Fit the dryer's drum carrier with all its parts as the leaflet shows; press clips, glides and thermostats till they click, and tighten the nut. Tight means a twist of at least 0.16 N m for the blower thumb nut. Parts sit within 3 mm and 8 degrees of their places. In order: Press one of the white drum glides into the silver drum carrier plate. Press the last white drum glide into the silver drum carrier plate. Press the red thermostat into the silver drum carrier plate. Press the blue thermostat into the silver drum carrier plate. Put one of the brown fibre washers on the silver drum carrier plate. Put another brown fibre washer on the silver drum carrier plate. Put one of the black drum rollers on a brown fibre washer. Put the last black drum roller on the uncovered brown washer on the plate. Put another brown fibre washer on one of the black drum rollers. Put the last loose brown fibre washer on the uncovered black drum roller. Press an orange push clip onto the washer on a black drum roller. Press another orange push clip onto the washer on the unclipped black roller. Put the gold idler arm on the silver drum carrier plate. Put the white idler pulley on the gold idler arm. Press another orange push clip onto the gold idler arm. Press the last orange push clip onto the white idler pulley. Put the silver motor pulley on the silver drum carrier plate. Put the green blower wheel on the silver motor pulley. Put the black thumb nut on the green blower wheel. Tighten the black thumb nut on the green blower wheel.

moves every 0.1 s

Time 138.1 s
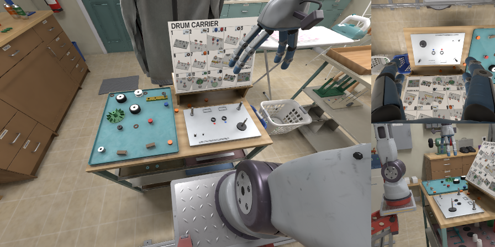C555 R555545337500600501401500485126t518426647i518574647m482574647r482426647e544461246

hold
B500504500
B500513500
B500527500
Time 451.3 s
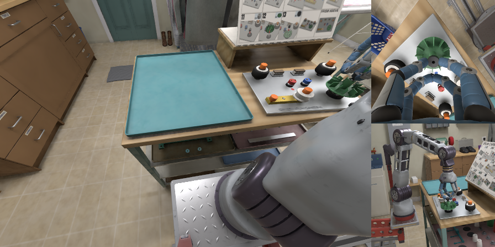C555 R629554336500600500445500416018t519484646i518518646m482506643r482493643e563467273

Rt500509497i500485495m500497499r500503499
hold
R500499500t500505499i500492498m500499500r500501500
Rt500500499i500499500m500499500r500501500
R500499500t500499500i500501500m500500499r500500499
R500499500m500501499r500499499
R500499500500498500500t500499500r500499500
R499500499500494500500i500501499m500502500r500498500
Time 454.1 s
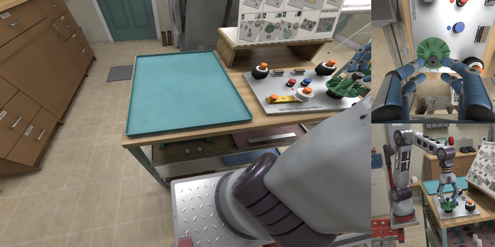C555 R637553334500600500477500597033t519476647i518525647m482524646r482476646e568469274

R495500509501436500500
R493500508500436500500
R492500506500437500500
R491500504500437500500
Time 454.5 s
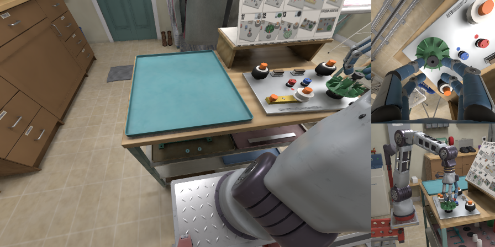C555 R635553337500600500410500543033t519476647i518525647m482524646r482476646e567469275

R491500501500441500500
R492500500500450501500
R494500499500461501500
R496501499500471500500
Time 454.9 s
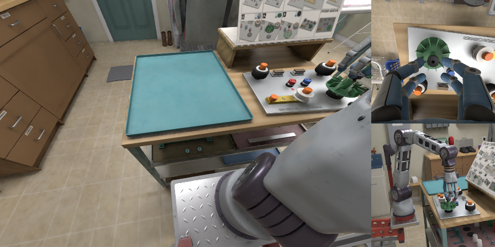C555 R631553338500600500404500473033t519476647i518525647m482524646r482476646e566468275

R497501499500481500500
R498501500500491500500
hold
R500500500
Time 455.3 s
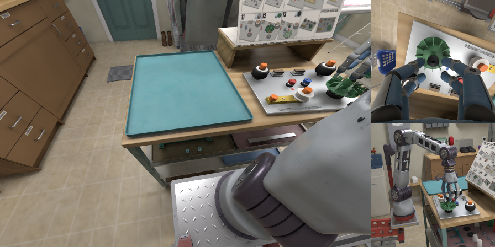C555 R631554337500600500410500457033t519476647i518525647m482524646r482476646e565468274

hold
Rt500502500i500498500m500499500r500501500
Rt500505500i500495500m500496500r500504500
R500501499
Rt500505500i500495500m500496500r500504500
R500500500t500505500i500495500m500496500r500504500
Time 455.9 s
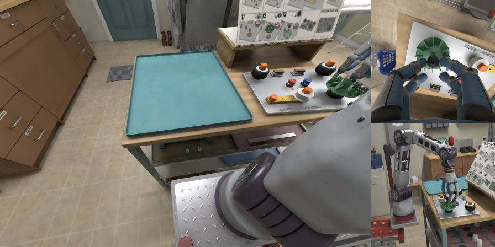C555 R631554337500600500410500457023t519481647i518520647m482520646r482480646e565468274

Rm500496500r500504500
R501499500500501500500t500501499i500499499m500499500r500500501
R502499500500511500500t500509496i500487495m500489496r500511496
R504500501500524500500t500517492i500475488m500479490r500522490
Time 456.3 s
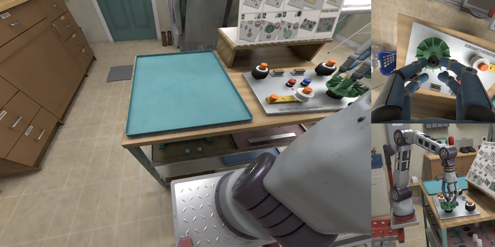C555 R631554337500600500409500458021t519482647i518519647m482517646r482482647e565468274

R506500501500541500500t500522490i500468484m500473486r500528485
R509500500500554500500m500481490r500519490
R509500498500561500500m500484492
R509499497499563499500t500520491i500471486m500486493r500514493
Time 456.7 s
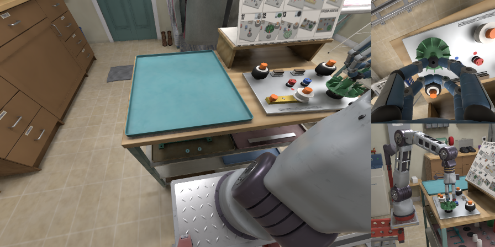C555 R634554337500600500404500529017t519484646i518517646m482505641r482495641e567469275

R508499495499564499500t500519492i500472487m500487494r500513494
R507500493500564500500t500518492i500473488m500488494r500512494
R505500491500564500500t500517493i500475489m500489495r500511495
R503500491500564500500t500516493i500476490m500491496r500509496
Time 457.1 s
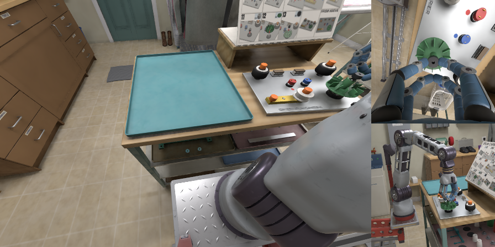C555 R637554335500600500462500593017t519484646i518517646m482505641r482494642e568469275

R501500490499563499500t500515494i500478491m500492497r500508497
R499500490500563499500i500479491m500493497r500507497
R496500491500564500500t500514495i500480492m500494497r500506497
R494500492500564500500t500513495i500481493m500495498r500505498
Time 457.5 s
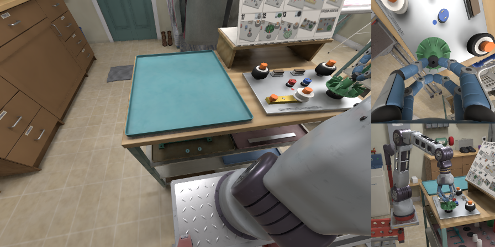C555 R636554331500600500548500588018t518484646i518517646m482506642r482494642e566468272

R493500494499564500500t500512495i500482493m500496498r500504498
R492500495499563500500t500511496i500484494m500498499r500503499
R491500497500563500500t500510496i500485494m500499499r500501499
R490500499500564499500i500486495m500499500
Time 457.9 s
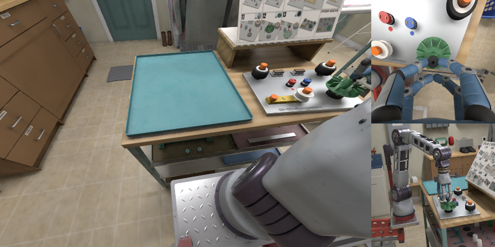C555 R634554329500600500596500529018t518484646i518517646m482507642r482494642e564467270

R490500502500564499500r500501500
R491500504500564500500i500485494m500498499r500502499
R492500505500563500500t500511496i500484494m500497499r500503499
R493500507500563500500
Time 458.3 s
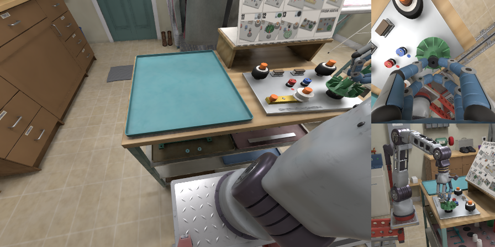C555 R630554330500600500576500435018t518484646i518518646m482507642r482493643e561466270

R495500509500564500500t500510496i499485494m500498499r500502499
R497500509500564500500i499485495
R499500510499562500500t501509497i499486495m500499500r500501500
R501500509499559500500i499486495
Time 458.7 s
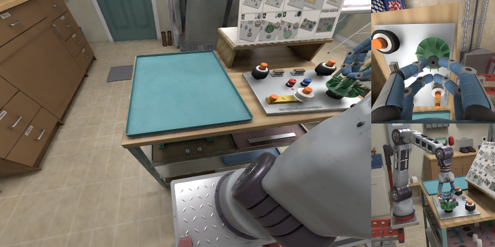C555 R628554333500600500498500400018t518484646i518518647m482507642r482493643e562467271

R502501508500549500500i499486495
R502500505500537499500t500509497m500499500
R501500503500521500500t500508497i499488496m500501500r500499500
R501500501500508500500t500507497i499489496m500502500
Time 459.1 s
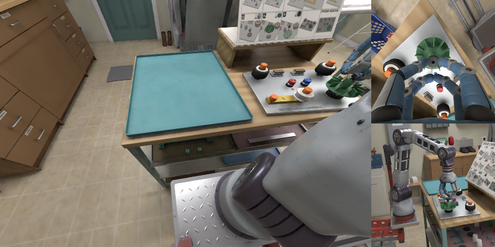C555 R629554336500600500446500416018t519484647i518518647m482507643r482493643e563467273

Rt500506498i499490497m500503501r500497501
R500500500500500500500i499490497
Rt500509497i499486495m500498499r500502499
Rt500510496i499485494m500496498r500504498
Ri499485494
Rt500505498i500493498m500499500r500501500
Rt500499500i500500501m500502501r500498501
R500499500i500501500m500503501r500497501
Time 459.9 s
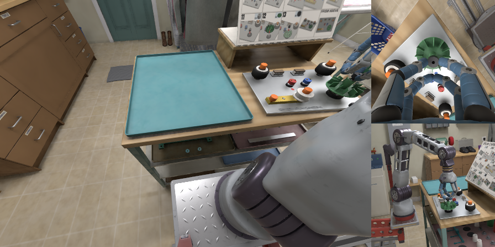C555 R629554336500600500445500416020t519483647i518519647m482508643r482492643e563467273

Rt500499500r500497501
R500500500500498500500t500499500i500501500m500503501r500497501
R499500499500494500500t500499500i500501500
R498500497500483500500t500495500i500505500m500506501r500494501
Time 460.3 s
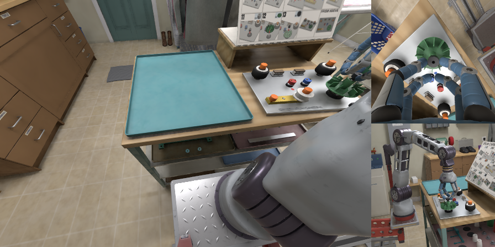C555 R629554336500600500448500414023t519481647i518520647m482511644r482489644e563467272

R498500495500468500500t500494500i500506500m500510502r500490502
R498500493500454500500i500504500m500511502r500489502
R499499491500444500500m500509502r500492502
R501499490500438500500i500500499r500495501
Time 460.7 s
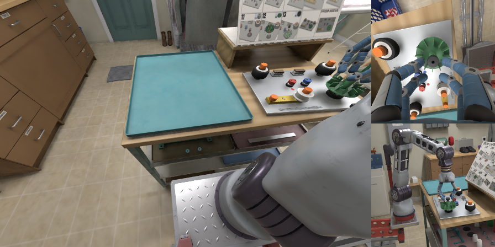C555 R628553333500600500504500400034t519476647i518525647m482521646r482479646e562467271

R503500491500436501500
R505501492500436501500r500498500
R507500493501437501500m500501500
R508500494501437500500
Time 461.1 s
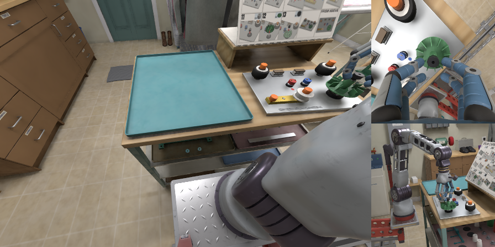C555 R630554329500600500580500440034t519475647i518525646m482524647r482476646e562466270

R509500496500437500500
R510500498500436500500
R510500501500436501500
R510500503500436500500
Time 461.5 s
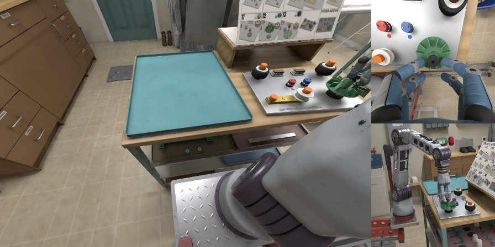C555 R634553328500600500597500525034t519475647i518525646m482524647r482476646e564467270

R509500505500437500500
R507500506500437500500
R505500508500436501500
R503500509500436501500
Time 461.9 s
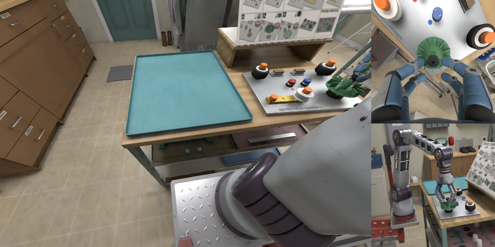C555 R637553331500600500542500591034t519475647i518525646m482524647r482476646e566468273

R502501510500437501500
R500500510501437500500
R498500510501436500500
R495500509501436500500
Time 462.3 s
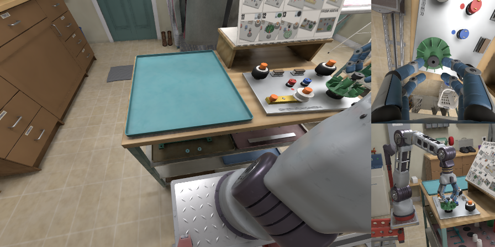C555 R637553335500600500456500590034t519475647i518525646m482524647r482476646e568469275

R493500508500437500500
R492499505500441500500
R493500503500447500500
R494501502500457501500
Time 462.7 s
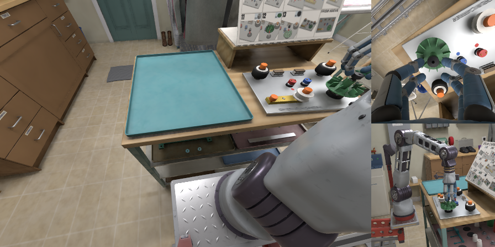C555 R634553337500600500404500528034t519475647i518525646m482524647r482476646e567468275

R495501501500467501500
R496501501500479500500
R498500500500490500500
hold
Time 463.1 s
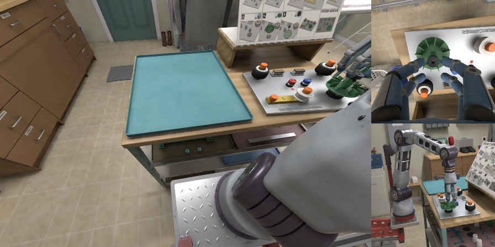C555 R632554338500600500400500495034t519475647i518525646m482524647r482476646e566468275

R501500500500500500500
hold
Rt500502500i500499500m500498500r500501500
Rt500505500i500496500m500495500r500505500
R500501500t500505500i500492500
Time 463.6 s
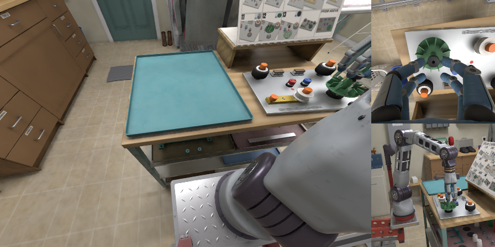C555 R633554338500600500400500495032t519477647i518525646m482524647r482476646e566468275

Rt500505500i500496500m500495500r500505500
R500500500t500505500i500496500m500495500r500505500
R500499500t500502499m500497499r500502499
R500499500500502500500t500508496i500487495m500488495r500512495
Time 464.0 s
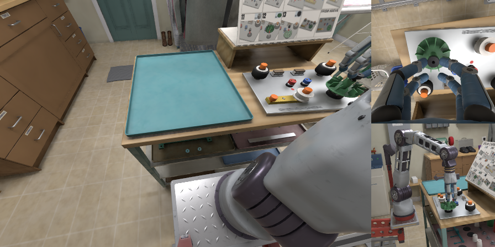C555 R633554338500600500400500495022t519482647i518520647m482517646r482483646e566468275

R502500500500511500500t500516492i500475489m500478489r500522489
R504500499500523500500t500521490i500469484m500473486r500527486
R506499498500541500500i500470485m500482490r500518490
R508499497500555499500t500521491i500469485m500483492r500517492
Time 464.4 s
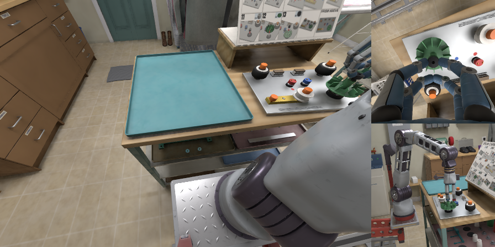C555 R634554337500600500403500526017t518484645i518517646m482505641r482494641e567469275

R508499495500562499500
R507499493500563500500m500483491
R505500491500563500500i500471485m500484491
R504500491499564500500t500519492i500473488m500486493r500514493
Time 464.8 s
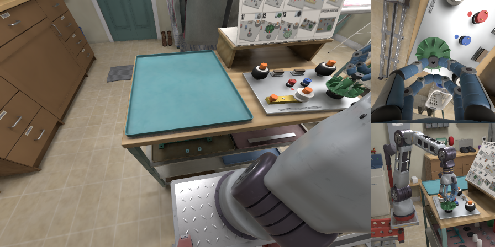C555 R637554335500600500458500591017t518484646i518517646m482505642r482495642e568469275

R501499490499564500500t500517493i500475489m500488494r500512494
R499500490500564500500t500516493i500477490m500490495r500510495
R497500490500563500500t500515494i500479491m500491496r500509496
R495500492500563500500t500513495i500480492m500493497r500507497
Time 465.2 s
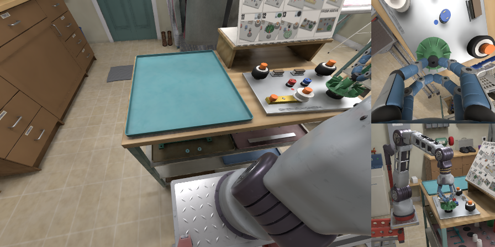C555 R637554331500600500544500590018t518484646i518517646m482505642r482494642e567468273

R493500493500564500500i500481492m500494497r500506497
R492500495500564499500t500512495i500482493m500495497r500505497
R491500497499564500500t500511496i500484494m500496498r500504498
R490500499499563500500
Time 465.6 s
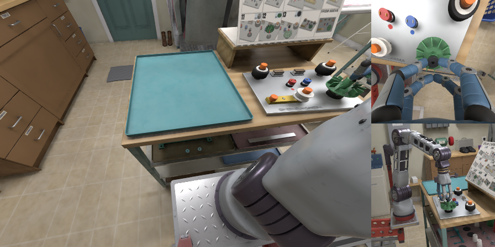C555 R634554328500600500598500522018t518483646i518517646m482506642r482494642e564467270

R490500501500563500500t500512495m500495498r500505498
R490500503500564499500i500483494
R492500505500564500500
R493500507500564500500
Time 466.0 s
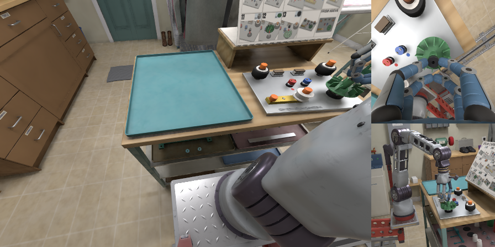C555 R630554329500600500579500438018t518484646i518518646m482506642r482494642e562466270

R495500509500564500500
R496500509500564499500
R499500510500563500500
R501500510500561500500
